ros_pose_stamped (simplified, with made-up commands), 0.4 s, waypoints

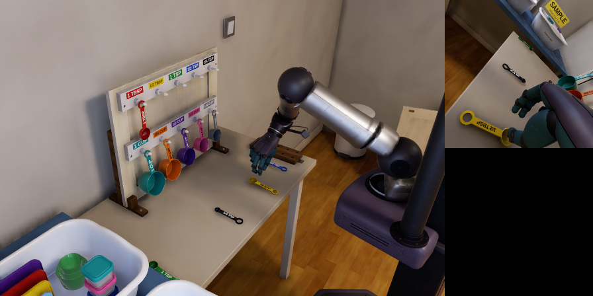R 502 48 85, 12 11 -99, -10 99 10, 24, tips 15 27 124, 24 66 125, 6 66 126, -10 41 66, -22 39 59. Base. Camera -231 987 904, 60 -60 -52, -70 -71 1
pose: {position: {x: 0.5020, y: 0.0483, z: 0.0846}, orientation: {x: -0.049, y: 0.996, z: 0.051, w: 0.063}}
gripper: {position: 0.0239}
thumb: {thumb_x: 0.0151, thumb_y: 0.0273, thumb_z: 0.1243}
index: {index_x: 0.0239, index_y: 0.0658, index_z: 0.1251}
middle: {middle_x: 0.0059, middle_y: 0.0665, middle_z: 0.1257}
ring: {ring_x: -0.0098, ring_y: 0.0405, ring_z: 0.0657}
little: {little_x: -0.0216, little_y: 0.0394, little_z: 0.0591}
base: {forward: 0.0000, left: 0.0000, turn_left: 0.000}

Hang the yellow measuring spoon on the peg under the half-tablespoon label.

pose: {position: {x: 0.5014, y: 0.0444, z: 0.0170}, orientation: {x: -0.089, y: 0.994, z: 0.005, w: 0.060}}
gripper: {position: 0.0241}
thumb: {thumb_x: 0.0144, thumb_y: 0.0270, thumb_z: 0.1244}
index: {index_x: 0.0238, index_y: 0.0654, index_z: 0.1251}
middle: {middle_x: 0.0059, middle_y: 0.0670, middle_z: 0.1259}
ring: {ring_x: -0.0098, ring_y: 0.0406, ring_z: 0.0665}
little: {little_x: -0.0213, little_y: 0.0394, little_z: 0.0585}
base: {forward: 0.0001, left: 0.0000, turn_left: 0.000}
